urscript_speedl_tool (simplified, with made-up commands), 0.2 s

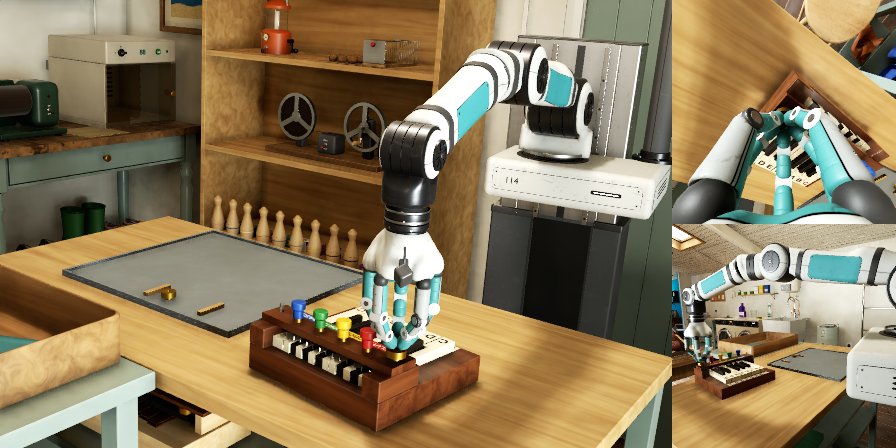R 106 433 1032, 0 100 0, -51 0 86, 9, tips 0 -13 147, 12 -4 147, 7 10 147, -8 10 147, -12 -4 147. Base. Camera 1358, 1 26 96, 100 -5 0

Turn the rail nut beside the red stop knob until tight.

speedl(in_tool([0.004, -0.003, 0.000, 0.00, 0.01, -1.97]), a=5)
rq_move(241)
set_thumb([0.000, 0.000, 0.000])
set_index([0.000, 0.000, 0.000])
set_middle([0.000, 0.000, 0.000])
set_ring([0.000, 0.000, 0.000])
set_little([0.000, 0.000, 0.000])
set_base([0.000, 0.000, 0.00])
